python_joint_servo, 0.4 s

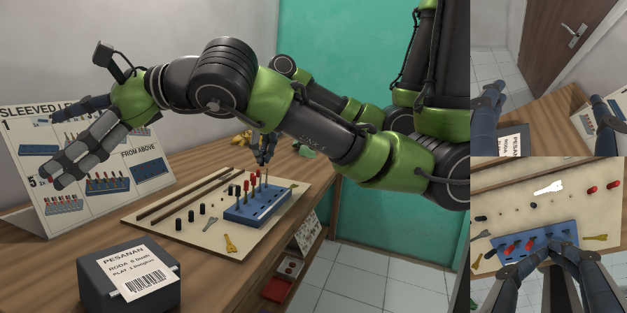R joints -17 0 117 36 -96 126, 435 -43 131, 0 0 -100, -14 -99 0, 0, tips 0 -8 146, 12 9 146, -12 11 147. L joints 36 -12 128 46 -48 85, 509 474 260, 65 57 -50, 75 -58 32, 126, tips 0 75 145, 12 -74 147, -12 -74 147. Torso joints 647. Base. Camera 109 739 364, 44 -86 -27, -88 -47 4
right.servo_j([-0.300, 0.002, 2.037, 0.628, -1.674, 2.197])
right.gripper.move(0.000)
right.move_thumb(0.000, -0.008, 0.146)
right.move_index(0.012, 0.009, 0.146)
right.move_middle(-0.012, 0.011, 0.147)
left.servo_j([0.633, -0.209, 2.234, 0.795, -0.841, 1.479])
left.gripper.move(0.126)
left.move_thumb(0.000, 0.075, 0.145)
left.move_index(0.012, -0.074, 0.147)
left.move_middle(-0.012, -0.074, 0.147)
torso.move(0.647)
base.move(0.000, 0.000, 0.000)

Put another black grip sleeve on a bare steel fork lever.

right.servo_j([-0.304, -0.014, 1.992, 0.624, -1.621, 2.163])
right.move_thumb(0.000, -0.002, 0.144)
right.move_index(0.012, 0.007, 0.145)
right.move_middle(-0.012, 0.004, 0.144)
